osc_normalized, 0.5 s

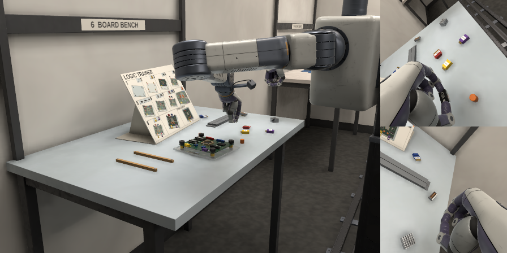R 472 -310 164, 0 0 -100, 100 0 0, 0, tips 17 41 104, 19 51 106, 6 44 66, -10 42 59, -21 41 54. L 423 81 80, 0 -2 -100, -29 96 -2, 10, tips 18 -29 106, 18 -63 108, 7 -45 63, -10 -43 56, -22 -42 51. Base. Camera -324 1189 433, 64 -72 -27, -75 -66 0

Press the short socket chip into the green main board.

[0.000, 0.000, 0.000, 0.000, 0.000, 0.000, 1.00, -0.014, -0.080, 0.046, -0.018, 0.073, 0.049, 0.000, 0.004, -0.010, 0.000, 0.003, -0.010, -0.005, 0.004, -0.010, -0.033, 0.151, 0.015, -0.003, -0.006, -0.580, 1.00, 0.000, 0.000, 0.000, 0.000, 0.000, 0.000, 0.000, 0.000, 0.000, 0.000, 0.000, 0.000, 0.000, 0.000, 0.000, 0.000, 0.000, 0.000]
